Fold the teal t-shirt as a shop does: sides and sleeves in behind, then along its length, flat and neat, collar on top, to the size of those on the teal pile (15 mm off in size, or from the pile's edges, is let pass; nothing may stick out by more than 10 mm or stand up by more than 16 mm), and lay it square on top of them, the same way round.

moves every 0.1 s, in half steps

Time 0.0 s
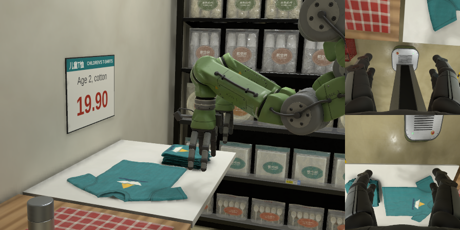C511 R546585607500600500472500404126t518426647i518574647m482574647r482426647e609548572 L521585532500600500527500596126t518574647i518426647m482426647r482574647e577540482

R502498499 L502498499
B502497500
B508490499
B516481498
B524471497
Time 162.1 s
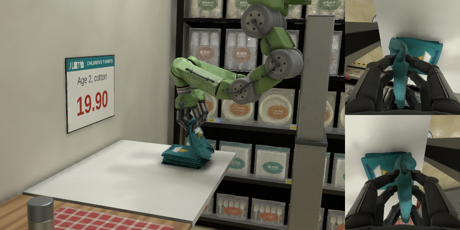C511 R527591688515597483593480469005t519489645i518510646m482510646r482490645e594545700 L518591663522597505407520531003t518510645i518491646m482488646r482508645e566544613

R484508505497500492500 L486510504497500492500
R484510505497502492500 L486512504497500492500
R484510505497500492500 L486512504497500492500
R487512506497500492500 L486512504497500492500
R487512506497500492500 L486512504497500492500
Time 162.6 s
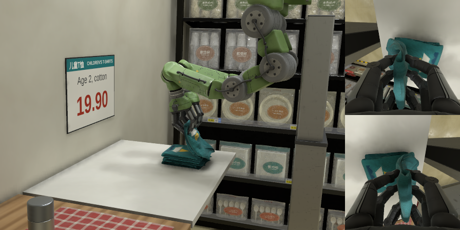C511 R523594689522596480591473470005t519489645i518510646m482510646r482490645e586544700 L515594664529596503409527531003t518510645i518491646m482488646r482508645e559543617

R489512505497500492500 L486512504497500492500
R488510503498500494500 L488512503497500492500
R492510503497500495500 L490510504498500494500
R494508502497500495500 L494508502498500494500
R497506502 L496506500
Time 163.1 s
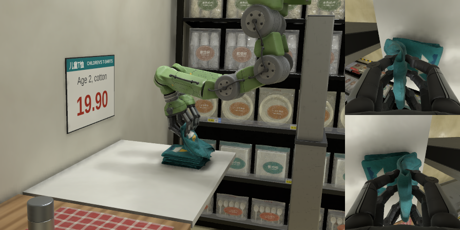C511 R520597690528593478589466471005t519489645i518510646m482510646r482490645e580543701 L512598665536593501411534530003t518510645i518490646m482488646r482508645e553542621

R498504501501500497500 L498504501499500498500
hold
hold
hold
hold
R500502500 L500500500
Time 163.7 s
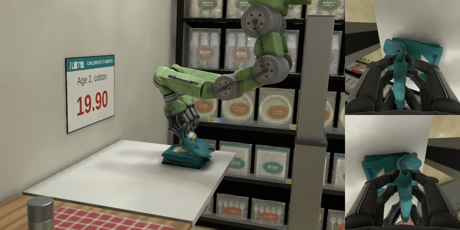C511 R520598691529593478589465470005t519489645i518510646m482510646r482490645e578543701 L511598665537593500411535530003t518510645i518490646m482488646r482508645e552542621

R498502501499500498500 L497502499499500498500
R496504500 L496504500500500496500
R494506502498500497500e485490502 L494506502500500496500e485488507
R492508503497500495500e481488503 L492508503498500497500
R489508505500500496500e476490503 L490510504498498497500
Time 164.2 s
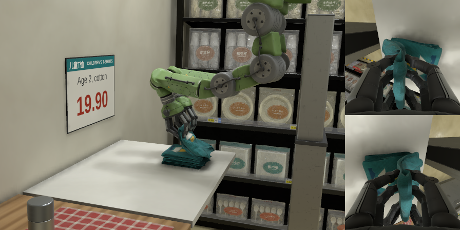C511 R518600691533592476588461471005t519489645i518510646m482510646r482490645e575541701 L509600666540592499412538529003t518510645i518490646m482488646r482508645e549540623

R490514504500500496500e476492503 L490512504498500494500e490506506
R490510504497502495500 L489510502498500494500e477498512
R490510504498502494500 L489510502498500494500e475496513
R490512504498500494500 L490510504498500494500e477496512
R490512504 L490512504e477496512
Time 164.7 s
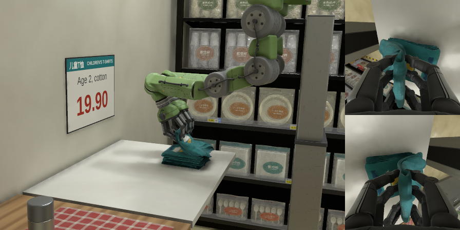C511 R515603692537589475585456471005t519489645i518510646m482510646r482490645e569540702 L506603667545589498415544529003t518510645i518490646m482488646r482508645e543540626

R490510504498500497500e489500502 L489512502498500497500e477498512
R492510503498500494500 L491512501497500495500
R492512503498500494500 L492510503498500494500
R490512504498500494500 L490512504498500494500
R490512504 L490512504498500494500
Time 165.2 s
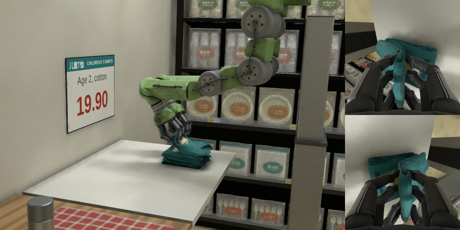C511 R512606693541587474583452472005t519489645i518510646m482510646r482490645e563540703 L504607668549587496417548528003t518509645i518490646m482488646r482508645e538540629

R490512504498500497500 L492512503
R492514503497500495500 L492514503498500497500
R494514502498500494500 L492514503498500494500
R492512503500500496500 L492512503498500494500
R492514503500500496500 L494514502500500496500
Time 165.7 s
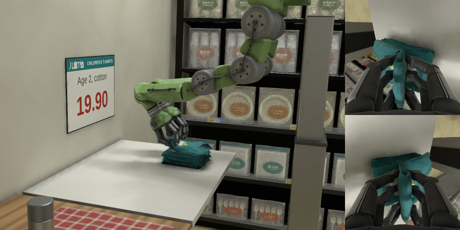C511 R509611694546584472581447473005t519489645i518510646m482510646r482490645e556540704 L501611669554584495420553527003t518509645i518490646m482488646r482508645e532539632

R495514503497500495500 L494514502498500497500
R495514503497500495500 L493514500498500497500
R495512503500500496500 L494512502500500496500
R496510500500500496500 L496512500500500496500
R498510501 L497508499498498497500
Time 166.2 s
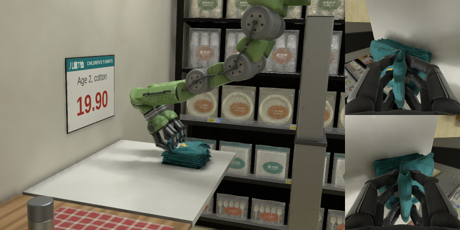C511 R508614694550581471578443474005t519489645i518510646m482510646r482490645e550539705 L499615669558581493422557526003t518509645i518490646m482488646r482508645e526539635

R500506500499500498500 L500506500
R500504500 L502504499499500498500
hold
hold
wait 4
R504498500 L503498498
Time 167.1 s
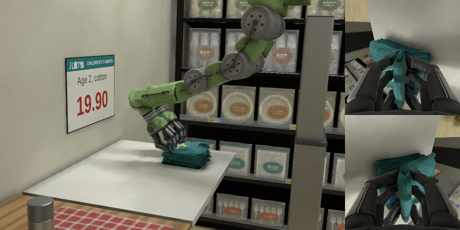C511 R507615695551581471577442474005t519489645i518510646m482510646r482490645e548538706 L499615669559581493423558526003t518509645i518490646m482488646r482508645e525538636

hold
hold
hold
hold
R497494502t500508497i500487494m500486494r500512495 L497494499t500493497i500513494m500515493r500488494
R492490503t500503499i500494497m500493497r500505498 L494490502t500498499i500506497m500508496r500495497
